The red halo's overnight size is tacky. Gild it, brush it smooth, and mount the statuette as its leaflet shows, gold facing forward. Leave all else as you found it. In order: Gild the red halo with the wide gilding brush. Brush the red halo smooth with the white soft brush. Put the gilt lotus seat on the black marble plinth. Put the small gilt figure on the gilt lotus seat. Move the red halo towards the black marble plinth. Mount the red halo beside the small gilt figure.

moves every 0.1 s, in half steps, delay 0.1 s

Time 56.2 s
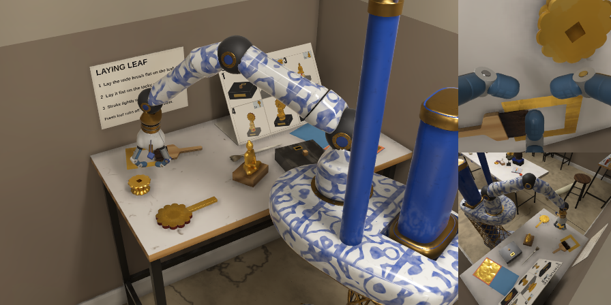C533 R432723575489599514411485543031t500477632i520512632m480512632e505618541

R461494444478548488500
R468496455482538489500
R482498475489522493500
hold
hold
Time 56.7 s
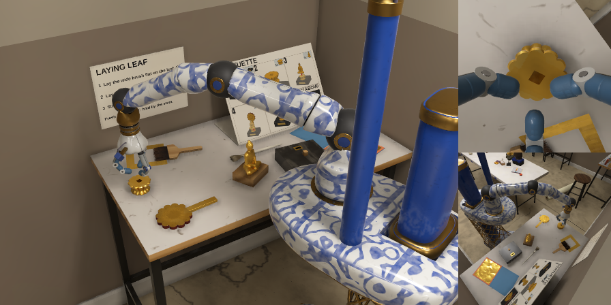C533 R425722563501600500430501571031t500477632i520512632m480512632e497633537

hold
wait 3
R499498502
hold
hold
hold
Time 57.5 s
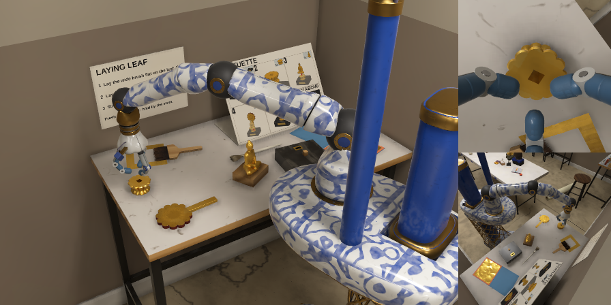C533 R425722564501600500430501571031t500477632i520512632m480512632e496633537

Rt500498503i502501503m498501503
Rt500485511i513507511m487507511
Rt500467515i531518516m469518516
Rt500456512i543525512m457525512
Rt500460504i538522503m462522503
Rt500473499
Rt500486497
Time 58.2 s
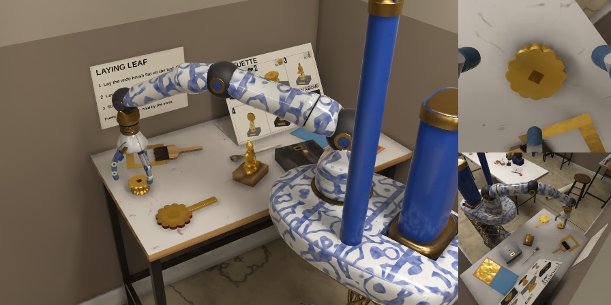C533 R425722564501600500430501571125t500432649i562536649m438536649e496633537

hold
hold
R500502500t500508500i495497500m505497500
R502506501t500514500i490495500m510494500
R501508502499500502500i490494500m510494500
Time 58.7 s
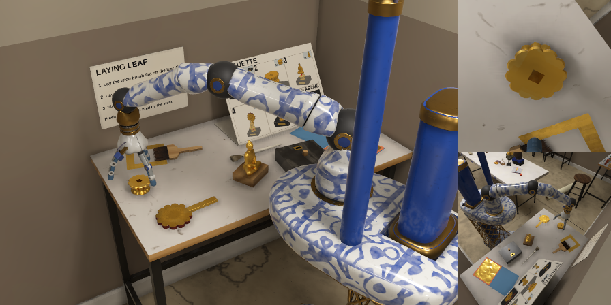C533 R425722564501600500430501571142t500420647i570540647m430540647e496633537

R501508504t500508500i491495500m509495500
R501508504t500505500i491495500m510495500
R499510502t500504500i491495500m510495500
R499510502t500505500i491495500m509495500
R501510504t500506500i497498500m503498500
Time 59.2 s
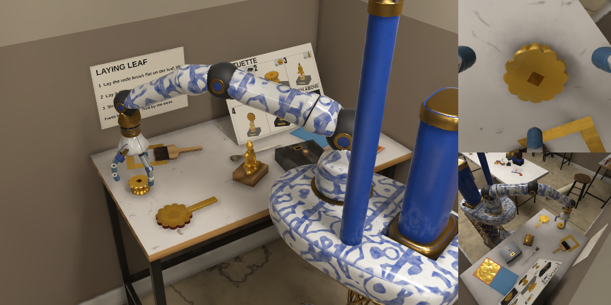C533 R425724564500600499430500571110t500435647i554531647m447531647e496634538

R501514504t500508500i497498500m504498500
R501518504499500502500t500503500i500500499m500499500
R501524502t500504500i488493499m512493499
R502528501t500499500i499499500m501499500
R500530500t500503500i499500500
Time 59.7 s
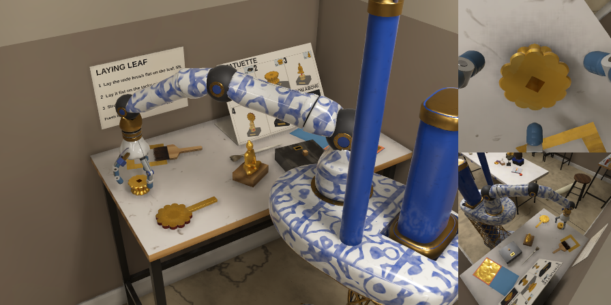C533 R425729565499600499429500571095t500443647i547527646m453527647e496637539

R500528500t500511500i488493499m511494499
R500524500t500502500i498499500m503499500
R500516500t500504500i495497500m506497500
R500510500t500506500i496497500m504497500
Rt500511500i492495500m504497500
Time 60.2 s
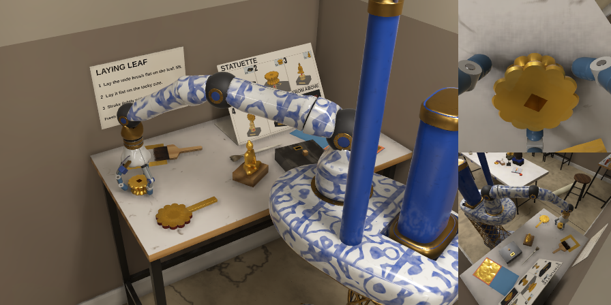C533 R425736565499600499430500571080t500448647i540523647m460523647e495642539

Rt500512500i496497500m504497500
Rt500505500i496498500m504498500
Rt500506500i496498500m505498500
Rt500506500i496498500m505498500
Ri496498500m505497500
